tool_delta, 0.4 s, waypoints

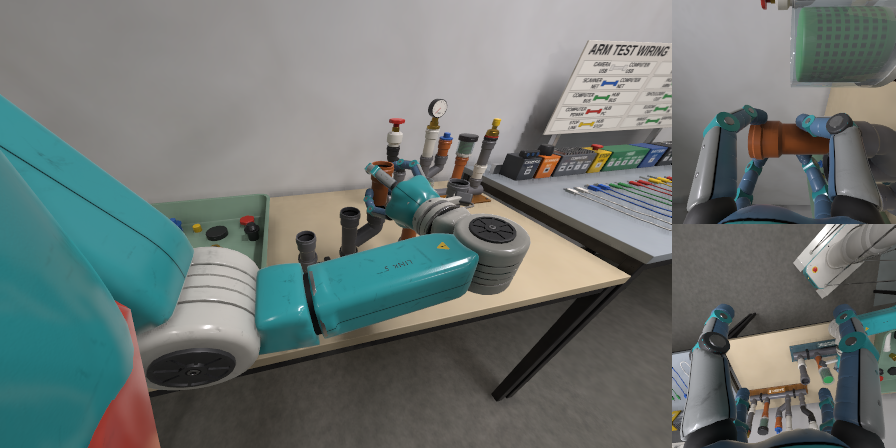R 352 -68 143, 0 100 0, -73 0 68, 126, tips 0 -73 123, 72 0 123, 0 72 123, -72 0 123. L 84 162 389, -38 -2 93, 65 71 28, 46, tips 0 26 122, 32 0 122, 0 -34 122, -27 0 122. Base. Head 43 33. Camera 397, 0 55 84, 100 0 0

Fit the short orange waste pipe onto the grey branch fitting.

R500500500t500500500i500500500m500500500r500500500 L493506500500500500486t500478489i466500484m500534484r532500483 B500500500
